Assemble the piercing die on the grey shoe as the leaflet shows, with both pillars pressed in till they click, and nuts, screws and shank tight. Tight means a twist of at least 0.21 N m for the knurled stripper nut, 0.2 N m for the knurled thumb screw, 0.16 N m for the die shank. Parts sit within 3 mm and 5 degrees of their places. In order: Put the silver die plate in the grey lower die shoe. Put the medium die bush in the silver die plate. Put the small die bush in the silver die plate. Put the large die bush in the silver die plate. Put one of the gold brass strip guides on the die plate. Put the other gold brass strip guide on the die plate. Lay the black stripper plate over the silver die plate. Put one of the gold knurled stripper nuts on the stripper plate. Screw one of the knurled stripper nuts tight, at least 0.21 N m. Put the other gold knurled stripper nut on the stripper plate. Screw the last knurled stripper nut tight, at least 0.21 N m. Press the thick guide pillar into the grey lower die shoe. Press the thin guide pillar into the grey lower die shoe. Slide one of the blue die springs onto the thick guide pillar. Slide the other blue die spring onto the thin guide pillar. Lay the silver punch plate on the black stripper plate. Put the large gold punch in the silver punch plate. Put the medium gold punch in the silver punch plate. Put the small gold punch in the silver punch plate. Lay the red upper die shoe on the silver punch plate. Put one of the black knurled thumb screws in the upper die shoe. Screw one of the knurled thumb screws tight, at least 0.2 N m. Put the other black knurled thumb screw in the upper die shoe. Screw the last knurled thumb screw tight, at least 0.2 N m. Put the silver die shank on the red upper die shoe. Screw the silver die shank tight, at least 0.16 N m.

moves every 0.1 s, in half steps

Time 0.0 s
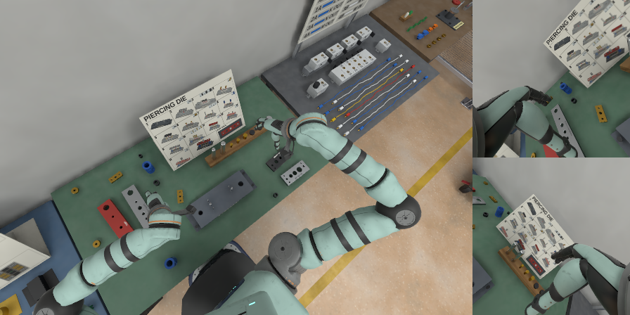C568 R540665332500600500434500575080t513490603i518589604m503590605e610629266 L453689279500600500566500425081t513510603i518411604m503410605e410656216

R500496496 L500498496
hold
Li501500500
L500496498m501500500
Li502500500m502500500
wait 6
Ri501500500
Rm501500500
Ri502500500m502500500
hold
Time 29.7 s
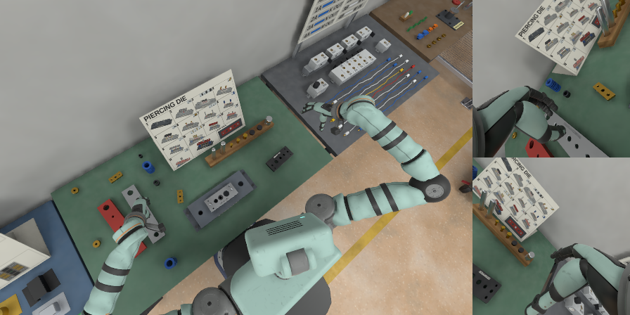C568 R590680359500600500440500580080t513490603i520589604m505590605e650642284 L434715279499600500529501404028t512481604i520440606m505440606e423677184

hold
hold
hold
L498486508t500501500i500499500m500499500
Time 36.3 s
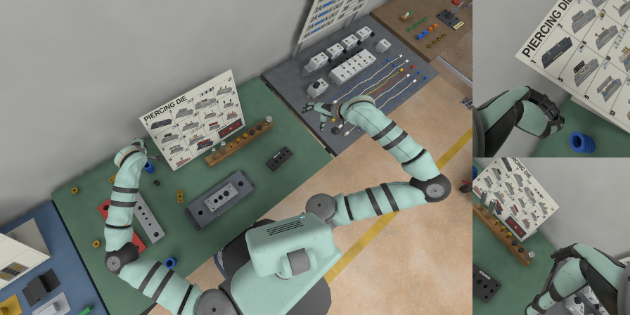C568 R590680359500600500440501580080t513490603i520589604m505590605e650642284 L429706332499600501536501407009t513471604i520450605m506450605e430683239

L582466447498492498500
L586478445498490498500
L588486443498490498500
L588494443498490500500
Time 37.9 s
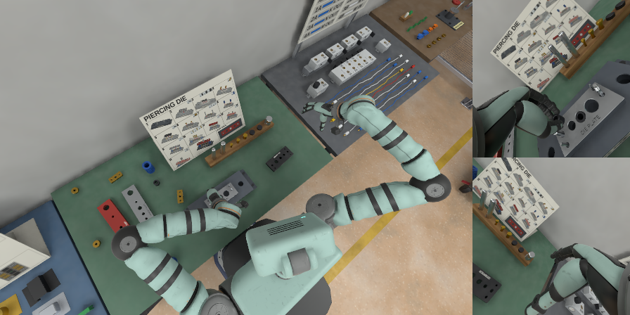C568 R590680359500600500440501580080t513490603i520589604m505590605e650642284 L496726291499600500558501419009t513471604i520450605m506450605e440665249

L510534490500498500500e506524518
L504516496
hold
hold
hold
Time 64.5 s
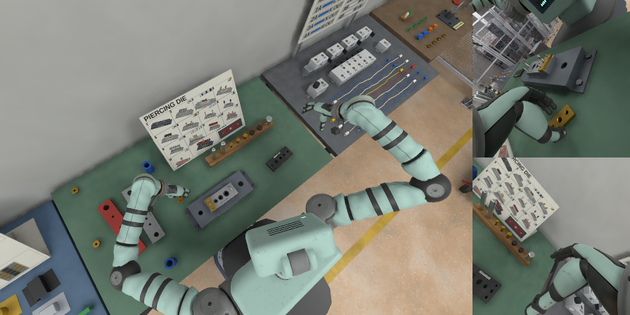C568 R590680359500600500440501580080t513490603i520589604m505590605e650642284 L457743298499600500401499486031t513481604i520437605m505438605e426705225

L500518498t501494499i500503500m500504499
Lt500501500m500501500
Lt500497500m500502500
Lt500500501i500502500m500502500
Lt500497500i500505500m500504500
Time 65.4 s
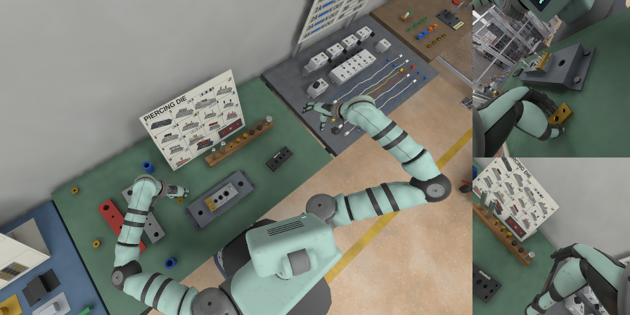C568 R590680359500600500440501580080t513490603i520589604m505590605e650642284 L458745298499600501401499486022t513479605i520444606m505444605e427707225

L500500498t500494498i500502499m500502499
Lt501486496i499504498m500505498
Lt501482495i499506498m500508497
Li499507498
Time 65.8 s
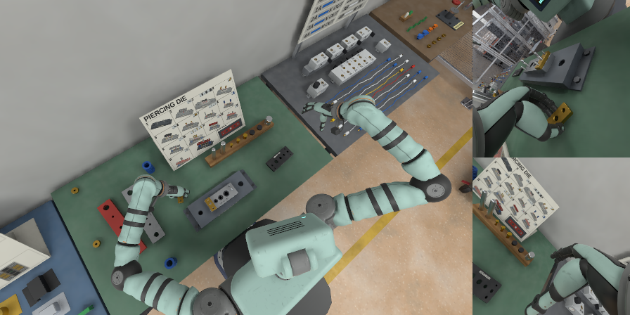C568 R590680359500600500440501580080t513490603i520589604m505590605e650642284 L458745298499600501401500486019t513476604i520444605m505444605e427707225

Lt501485496
Lt501486496
hold
L500496498
L500484498
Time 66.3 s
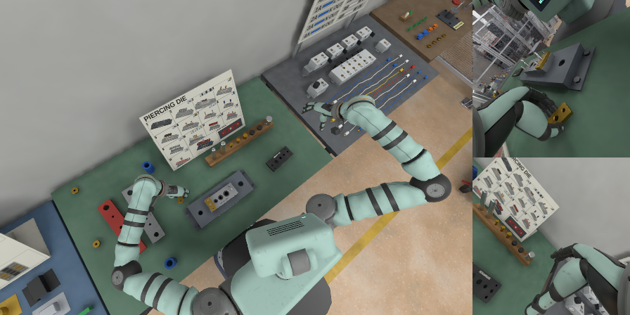C568 R590680359500600500440501580080t513490603i520589604m505590605e650642284 L458745298499600500401499486019t513476604i520444605m505444605e427707225

L504468498
L516448498500496500500
L532434500500492500500
L554432502500486500500
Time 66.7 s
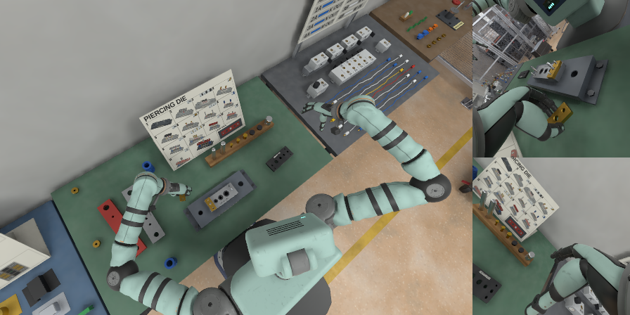C568 R590680359500600500440501580080t513490603i520589604m505590605e650642284 L462733298499600501402499481019t513476604i520444605m505444605e426701226

L574436505500482500500
L588446505500478500500
L594456507500478498500
L598464507500476498500
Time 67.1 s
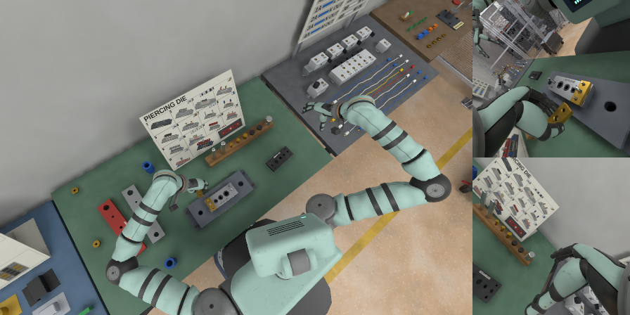C568 R590680359500600500440501580080t513490603i520589604m505590605e650642284 L482723300499600500406499466019t513476604i520444605m505444605e427695231

L600472507500476498500
L602480507502474498500
L602488507502474498500
L594498505502478498500
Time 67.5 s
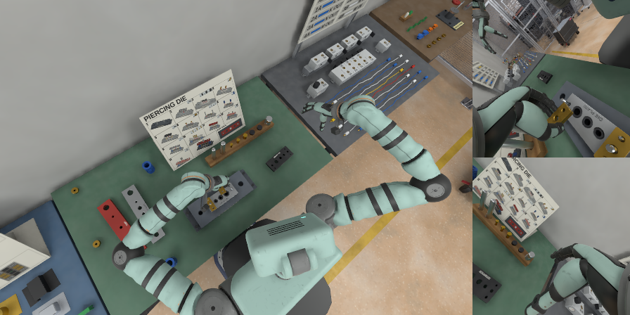C568 R590680359501600500440501580080t513490603i520589604m505590605e650642284 L504720302499600500414499448019t513476604i520444605m505444605e431691241

L580508503502480498500
L554516502500486498500e524512532
L528518500
L510510498502498500500
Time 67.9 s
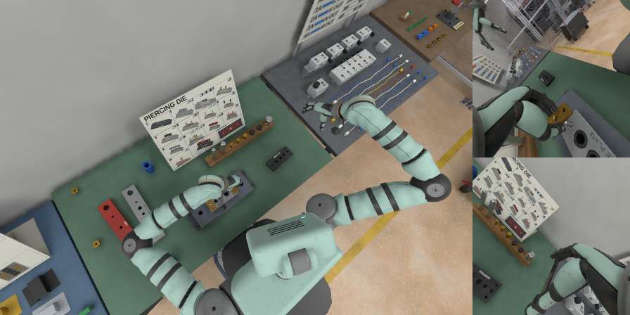C568 R590680359500600500440501580080t513490603i520589604m505590605e650642284 L514723303499600499419499442019t513476604i520444605m505444605e436692248

L502500496502498500500
hold
hold
L500500498500500498500
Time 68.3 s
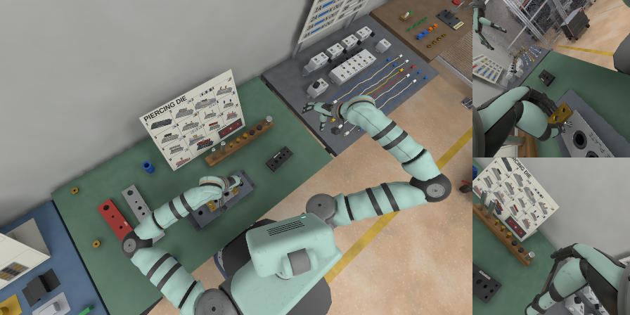C568 R590680359500600500440501580080t513490603i520589604m505590605e650642284 L514723303500600500419500441019t513476604i520444605m505444605e436692248

L498504500498500498500
L498506498
L500510498
L500516498
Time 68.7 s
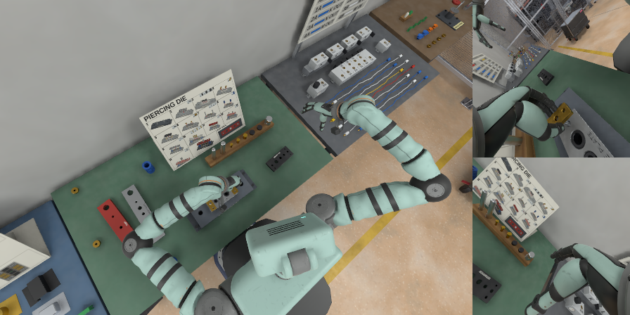C568 R590680359500600500440501580080t513490603i520589604m505590605e650642284 L514726303500600499419500441019t513476604i520444605m505444605e436694248

L500520496
L500522496
L500522498
L500520498
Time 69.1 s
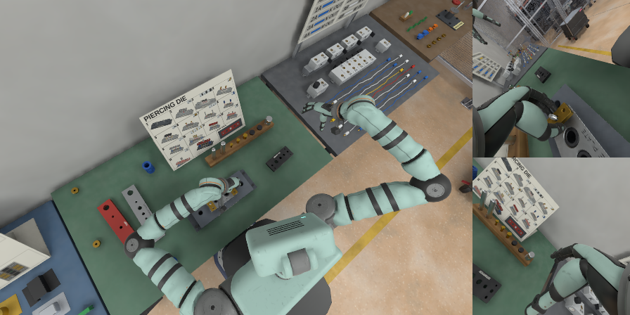C568 R590680359500600500440501580080t513490603i520589604m505590605e650642284 L514732303500600499419500441019t513476604i520444605m505444605e436697248

L500516496
L500508496
hold
L500500498
hold
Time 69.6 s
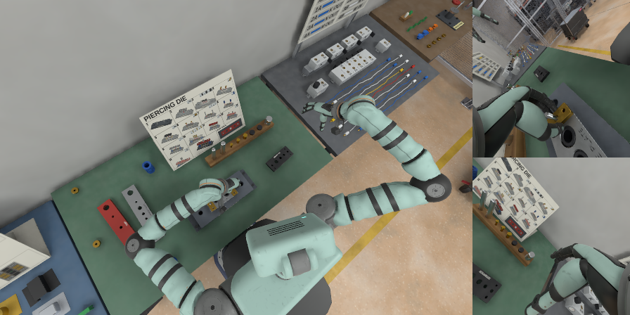C568 R590680359500600500440501580080t513490603i520589604m505590605e650642284 L514733303500600499419500441019t513476604i520444605m506444605e437699247

Lt502489497i499505499m500506498
Lt501496499i500502499m500502499
L500498498t500501500i500499500m500499500
Lt500501500i500499500
Lt500502500i500498500m500498500
Lt500502500i500497500m500497500
Lt500504500i500496500m500496500
Li500498500m500498500
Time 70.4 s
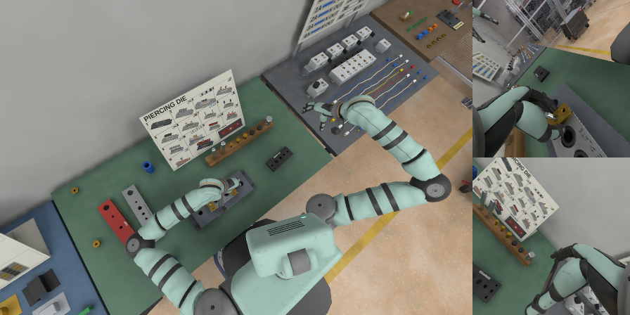C568 R590680359500600500440501580080t513490603i520589604m505590605e650642284 L514733303500600499419500441026t513479604i520440605m506441605e437699247

L500496496t500504500m500499500
L500482496
L500466498
L500450498m500499500
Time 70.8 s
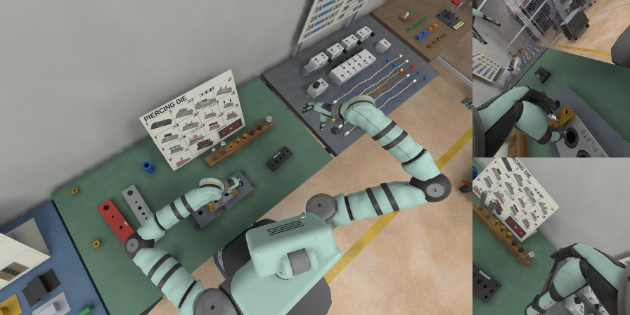C568 R590680359500600500440501580080t513490603i520589604m505590605e650642284 L514730303500600499419500441031t513483604i520440605m506440605e436697248

L500440498i500499500
L500448498
L500462498
L500478496
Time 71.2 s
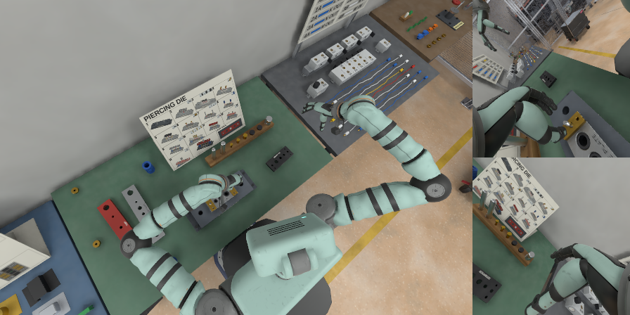C568 R590680359500600500440501580080t513490603i520589604m505590605e650642284 L514720303500600499419500441032t513483604i520439605m506439605e436689249

hold
hold
hold
B499497500
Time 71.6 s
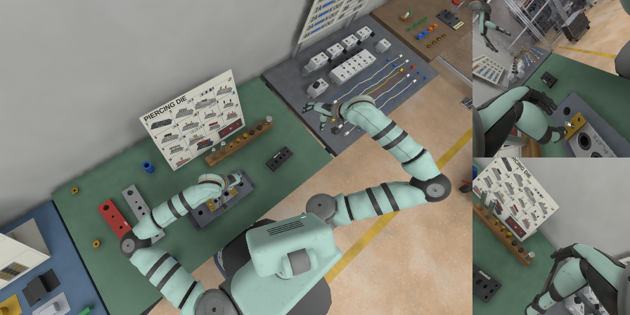C568 R590680359500600500440501580080t513490603i520589604m505590605e650642284 L514719303500600499419500441032t513483604i520439605m506439605e436688249

B497488500
B495476500
B492464499
R514502504500500502500 B489453499
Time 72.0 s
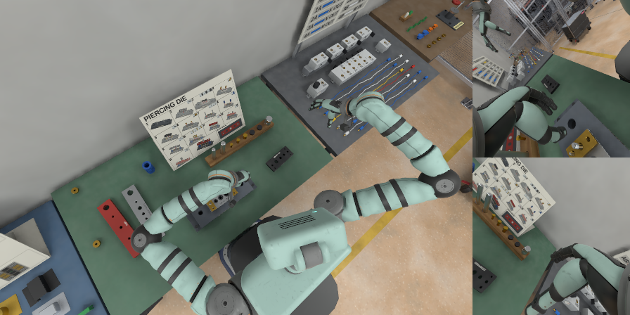C568 R601679364501600500441501580080t513490603i520589604m505590605e659642288 L525719308501600499419500441032t513483604i520439605m506439605e446688253

B488446499
L504498500 B487441499
B486439499
B486441499
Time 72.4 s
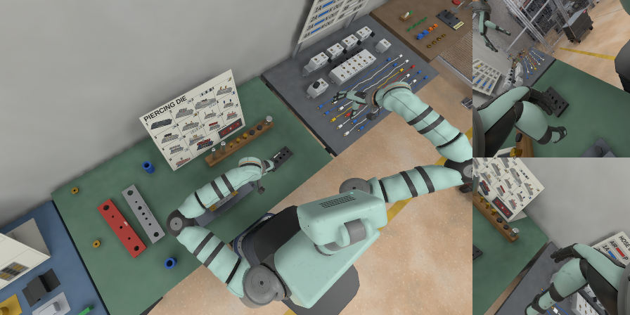C568 R627680375500600500441500581080t513490603i520589604m505590605e683642298 L550719319500600499419500441032t513483604i520439605m506439605e469688264

B488446499
B489452499
B491462499
B494473499
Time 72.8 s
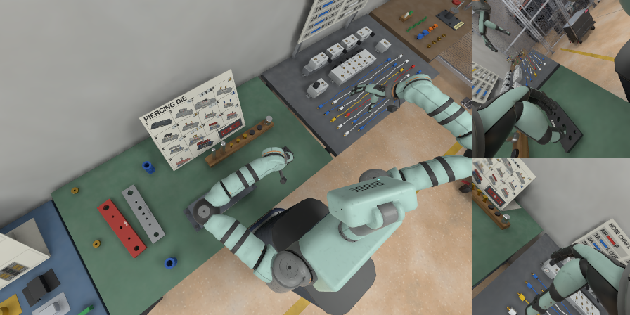C568 R646680383500600500441500581080t513490603i520589604m505590605e703642306 L569719328500600499419499441032t513483604i520439605m506439605e489689272

B497486500
hold
hold
hold
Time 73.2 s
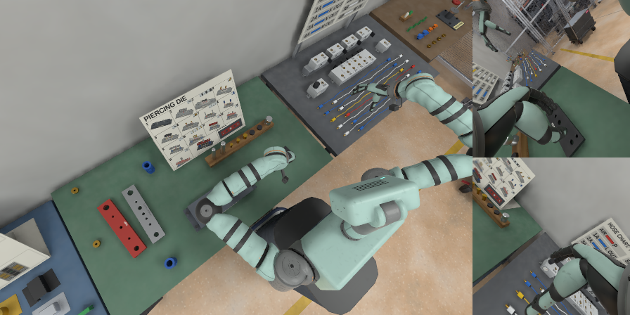C568 R646679383501600500441500581080t513490603i520589604m505590605e706642308 L570719328501600499419500441032t513483604i520439605m506439605e492689273

R506498500
hold
hold
hold
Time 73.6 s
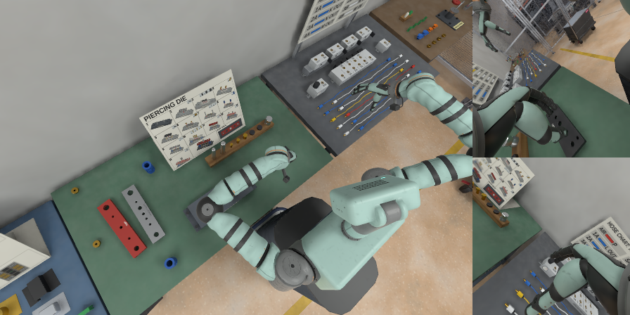C568 R647680384500600500441500581080t513490603i520589604m505590605e707642308 L571719328500600499419499441032t513483604i520439605m506439605e492688274

hold
hold
Lt500501500i500499500m500498500
L502492500500506500500t500507500i500493500m500493500
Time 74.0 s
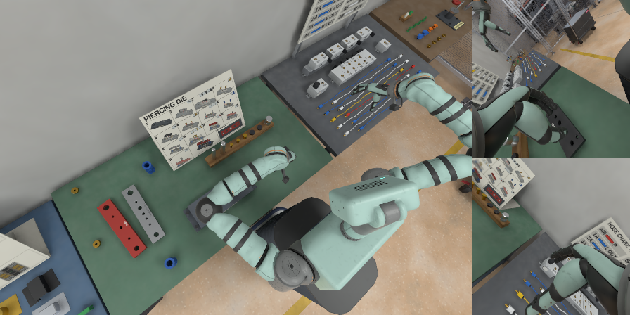C568 R647680384500600500441500581080t513490603i520589604m505590605e706642308 L570719328500600499419500442033t513483604i520438605m506438605e492688274

L502488502500514500500t500513500i500487500m500488500
L502490506500524500500t500517500i500483500m500484500
L502494508500530500500t500515500i500486500m500486500
L502498510502534500500
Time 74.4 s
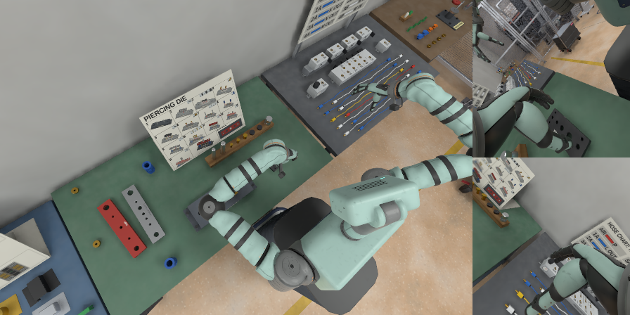C568 R647680384500600500441500581080t513490603i520589604m505590605e706642308 L571718330500600499409499459067t513500604i520420605m506421605e494689276

L502500512502536500500
L502502510500536500500
L504502510500536500500
L504502510500536500500
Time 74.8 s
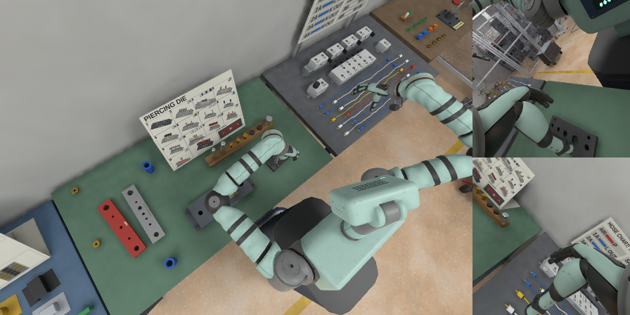C568 R647680384500600500441500581080t513490603i520589604m505590605e706642308 L572719333500600499401500485072t513503604i520419605m506419605e499692281

L502504510500536500500
L502506512502536500500
L504506512502536500500
L504508510500536500500
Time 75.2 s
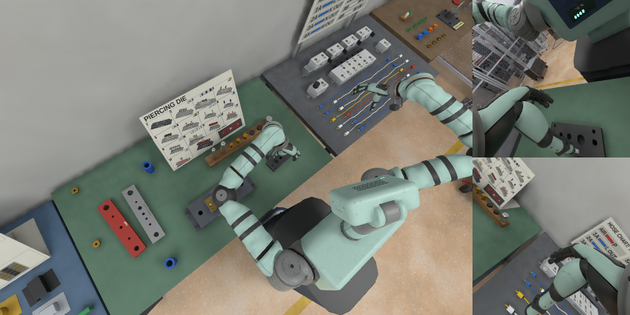C568 R647680384500600500441500581080t513490603i520589604m505590605e706642308 L572721336500600499401500513072t513503604i520419605m506419605e505693286

L502508510500536500500
L502510510502536500500
L504512510502536500500
L504514510500536502500
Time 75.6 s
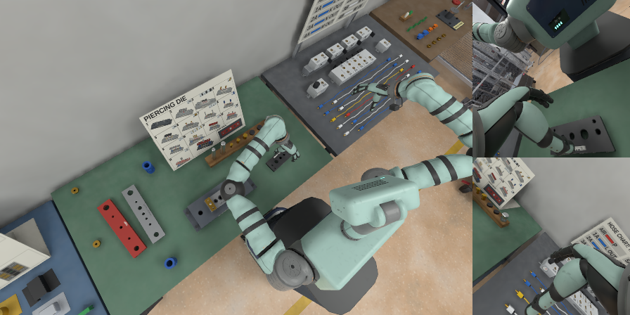C568 R647680384500600500441500581080t513490603i520589604m505590605e706642307 L573724339500600499409501541072t513503604i520419605m506419605e512694291

L502514510500536502500
L502516510502536500500
L504522510502536500500
L504528510502536500500
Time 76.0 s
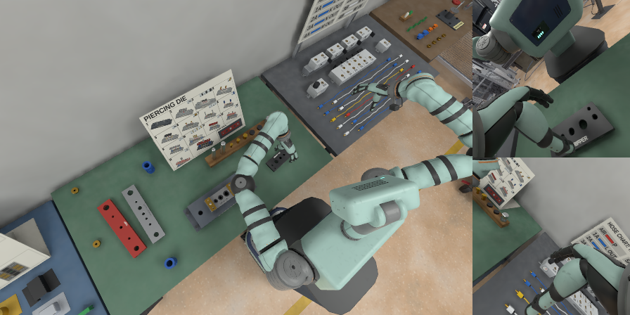C568 R647680384500600500441500581080t513490603i520589604m505590605e706642307 L574729342500600500423501564072t513503604i520419605m506419605e521693296

L502532508502532500500
L502534506500522502500
L500530502500512502500
L500516498
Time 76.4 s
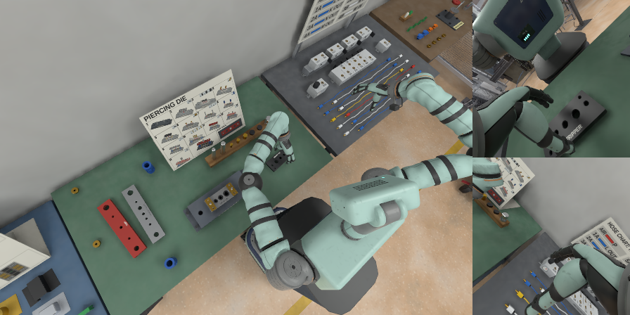C568 R647680384500600500441500581080t513490603i520589604m505590605e706642307 L574736344500600499434501575072t513503604i520419605m506419605e529696299

L500504496502502500500
hold
hold
L500496498
hold
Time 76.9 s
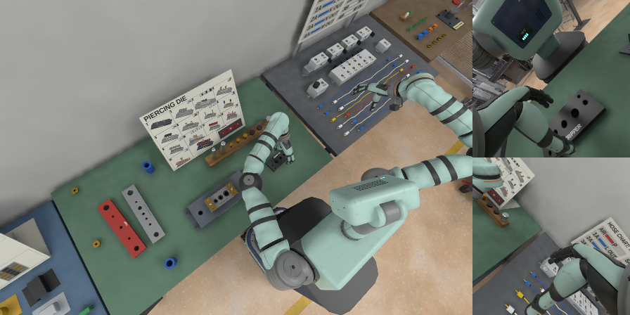C568 R647680384500600500441500581080t513490603i520589604m505590605e706642307 L574737344500600500434500575072t513503604i520419605m506419605e529696299

L500502496
L500510496500498500500
L500518498t500497500i500502500m500501500
L498526498t500489501i500506501m500505500
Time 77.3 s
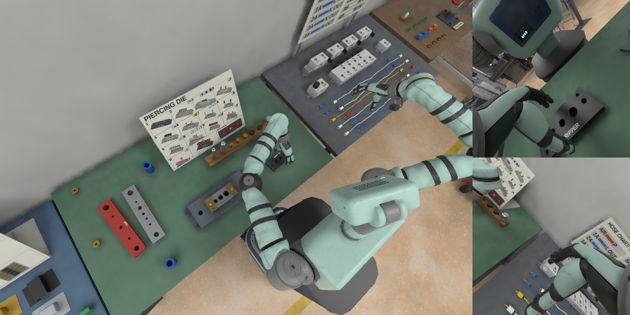C568 R647680384500600500441500581080t513490603i520589604m505590605e706642307 L574739344500600500434500575071t513503604i520419605m506419605e529698299

L498526496t500496500i500503500m500503500
L500520496t500492500i500504500m500504500
L500510498t500502500i500499500m500500501
L500502498i500499500
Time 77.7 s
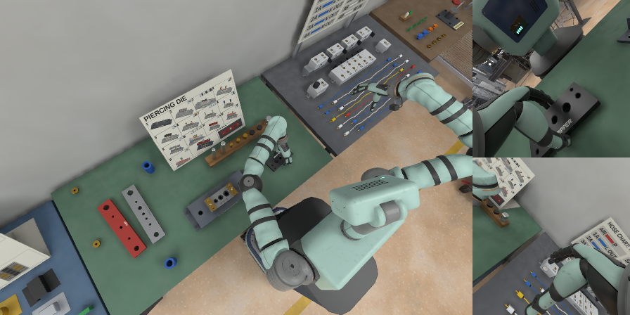C568 R647680384500600500441500581080t513490603i520589604m505590605e706642307 L574744344500600500434500575060t513495605i520424605m506423605e530701298

L500498496
hold
Lt500496500i500505500m500504500
hold
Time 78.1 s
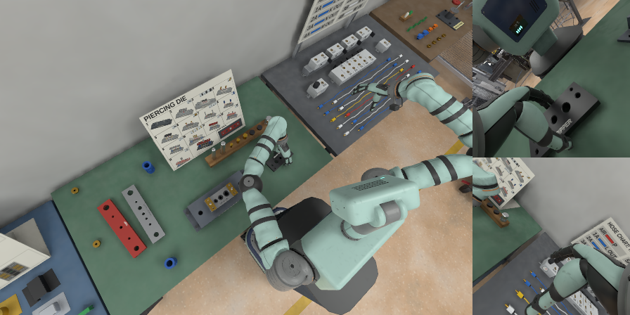C568 R647680384500600500441500581080t513490603i520589604m505590605e706642307 L574745344500600500434500575063t513498605i520423605m506423606e530701298

Li500505500m500504500
Lt500496500i500505500m500505500
Lt500496500i500499500m500505500
Lt499500500i500501500m500500499
Lt501484499i499508500m500507498
Lt502467493i499518498m499516496
Lt504456486i498524496m499522494
Lt504457487
Lt504456485i498525495m499524494
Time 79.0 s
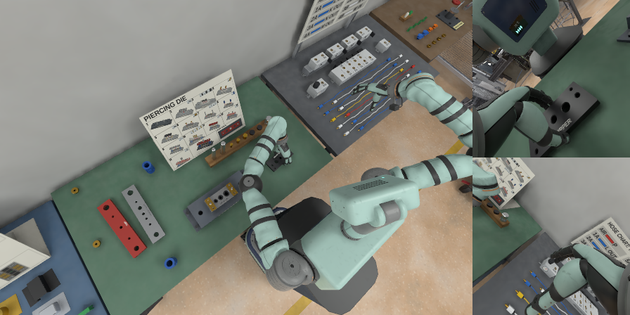C568 R647680384500600500441500581080t513490603i520589604m505590605e706642307 L574745344500600500434500575051t513492605i520428605m505428605e530701298

hold
hold
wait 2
L498482496
L496464496502496500500
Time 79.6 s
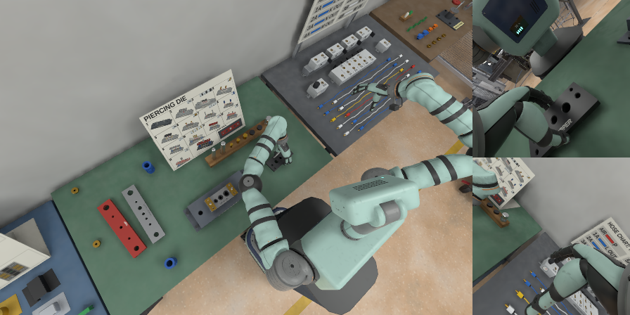C568 R647680384500600500441500581080t513490603i520589604m505590605e706642307 L574743344500600500433500574051t513492605i520429605m505428605e530701298

L490446490502486500500
L482436482500476500500
L474442476500468500500
L470452476500464500500
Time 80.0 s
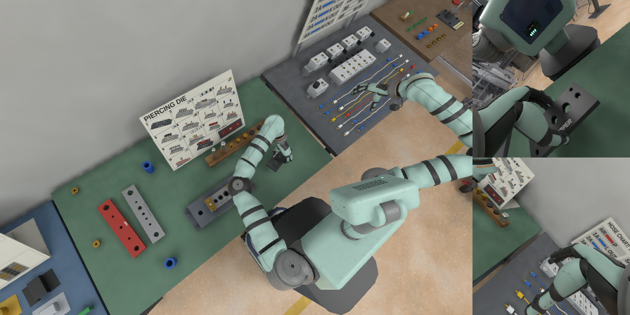C568 R647680384500600500441500581080t513490603i520589604m505590605e706642307 L569732341499600501420499560051t513492605i520429605m505429605e519697295

L468462476498462498500
L468468476498462498500
L468472476500462500500
L468474476500462500500
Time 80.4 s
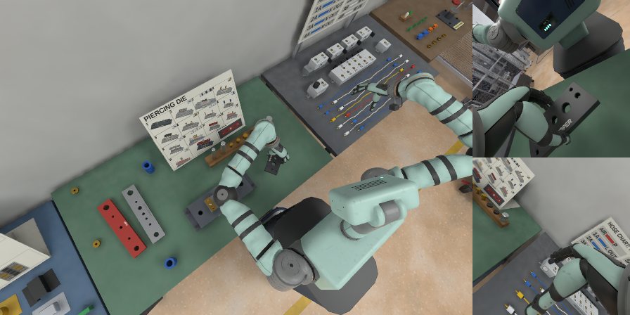C568 R647680384500600500441500581080t513490603i520589604m505590605e706642307 L562726336499600501406499534051t513492605i520429605m505429605e506696287

L470474474500464498500
L470476476498464498500
L468480476498462500500
L468480476500462500500
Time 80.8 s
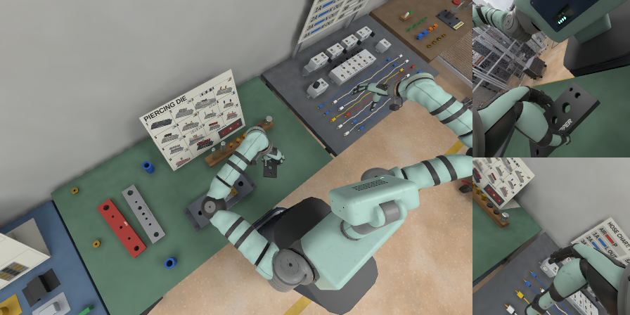C568 R647680384500600500441500581080t513490603i520589604m505590605e706642307 L556723331500600500400500506051t513493605i520429605m505429605e496696277

L468480476500462500500
L470482476500462500500
L470482476500464500500
L470482476500464500500
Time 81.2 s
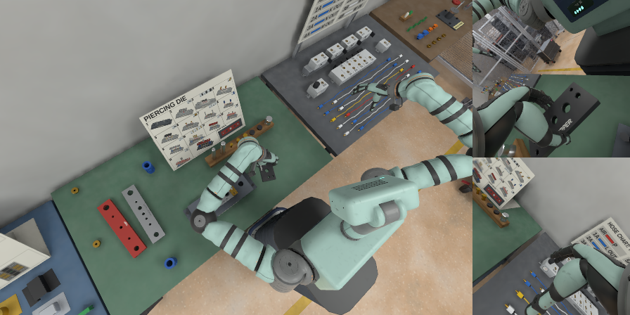C568 R647680384500600500441500581080t513490603i520589604m505590605e706642307 L549720327500600501403500477051t513493605i520429605m505429605e488695266

L468484476500462500500
L468486476500462500500
L470486476498464498500
L470486476498464498500
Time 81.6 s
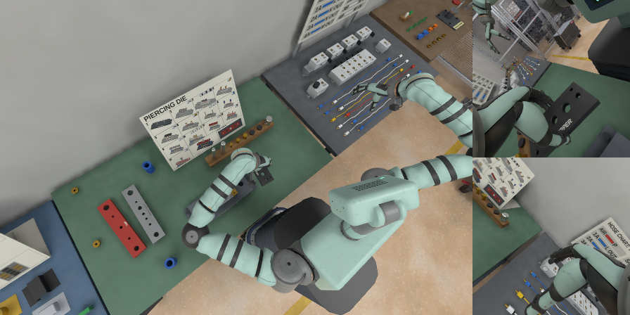C568 R647680384500600500441500581080t513490603i520589604m505590605e706642307 L542718322500600500413500450051t513493605i520429605m505429605e482692255

L468486478500462500500
L468486476500462502500t503455485m500522494
L470488476500462500500
L470488476500462500500
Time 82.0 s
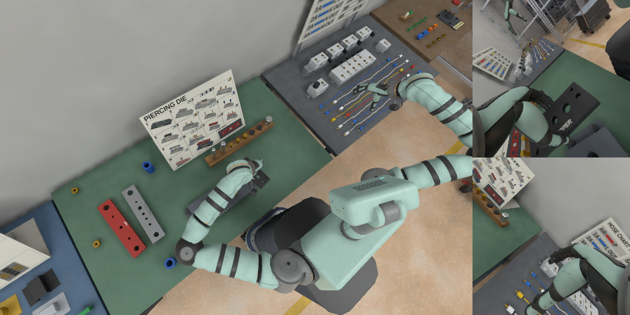C568 R647680384500600500441500581080t513490603i520589604m505590605e706642307 L535717317500600500432500427051t512492605i520429605m505429605e478688243

L470488476500464500500
L470488478500464500500e492488456
L470490478500462500500
L470490476500462500500
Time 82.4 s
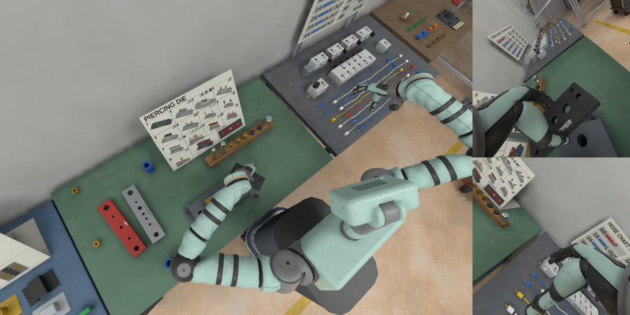C568 R646680384500600500441500581080t513490603i520589604m505590605e706642308 L528716312500600500455501411051t512492605i520429605m505429605e476684233

L470490476500464502500
L470492476500462502500
L470492478500462500500
L472492478500462500500
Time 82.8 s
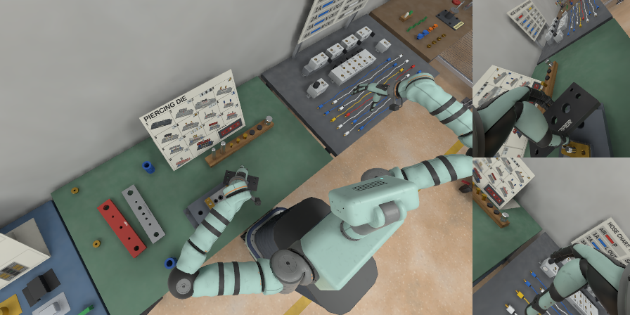C568 R647680383500600500441500581080t513490603i520589604m505590605e706642308 L522716308500600500483500402051t512492605i520429605m505428605e477680224

L472492478500462500500
L470494478500464500500
L470494476500464500500
L470496476500462500500
